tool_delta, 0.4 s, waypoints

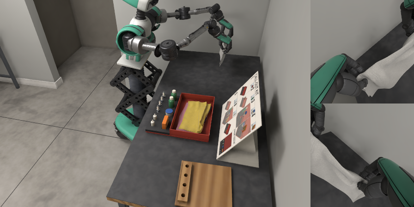R 419 781 1502, 4 100 8, 99 -3 -10, 0, tips 15 45 123, 22 56 126, 4 55 125, -13 50 122, -28 51 109. L 469 779 1678, -1 100 -9, -90 3 43, 0, tips 16 -43 122, 22 -57 125, 5 -56 124, -12 -52 121, -28 -54 109. Base. Camera 975, -3 63 78, 100 5 0

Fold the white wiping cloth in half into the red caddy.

R471451487501500500500t503520491i498484494m500493497r500500500l500500500 L546535494500500500500t501482491i498513495m500505498r500500500l500500500 B500500500
